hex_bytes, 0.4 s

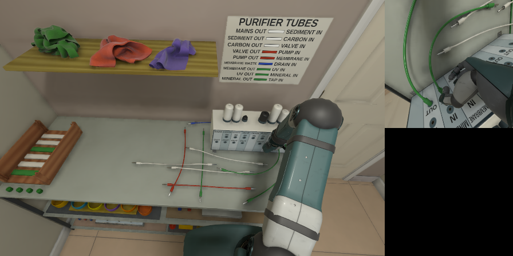R 471 803 567, 73 58 37, -66 74 15, 12, tips 18 28 107, 17 67 108, 6 43 74. Base. Head 2 48. Camera 1710, 0 74 67, 100 0 0

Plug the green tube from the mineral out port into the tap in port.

8EAA485E97D3AF6D4EE378008008008067EA7F6800800800800800800800800
